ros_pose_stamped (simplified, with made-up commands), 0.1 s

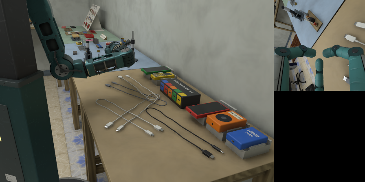R 416 -133 952, 59 55 -59, -44 -40 -80, 18, tips 0 -17 136, 15 9 136, -15 9 137. Base. Camera -637 -590 1296, 88 25 -41, 29 -96 2
pose: {position: {x: 0.4157, y: -0.1328, z: 0.9515}, orientation: {x: -0.818, y: 0.358, z: -0.180, w: 0.413}}
gripper: {position: 0.0176}
thumb: {thumb_x: 0.0000, thumb_y: -0.0171, thumb_z: 0.1364}
index: {index_x: 0.0147, index_y: 0.0085, index_z: 0.1360}
middle: {middle_x: -0.0149, middle_y: 0.0086, middle_z: 0.1366}
base: {forward: 0.0000, left: 0.0000, turn_left: 0.000}

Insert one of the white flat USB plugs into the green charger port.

pose: {position: {x: 0.4164, y: -0.1692, z: 0.9451}, orientation: {x: -0.856, y: 0.345, z: -0.145, w: 0.357}}
gripper: {position: 0.0177}
thumb: {thumb_x: 0.0000, thumb_y: -0.0167, thumb_z: 0.1363}
index: {index_x: 0.0152, index_y: 0.0082, index_z: 0.1362}
middle: {middle_x: -0.0154, middle_y: 0.0083, middle_z: 0.1367}
base: {forward: -0.0001, left: 0.0000, turn_left: 0.000}
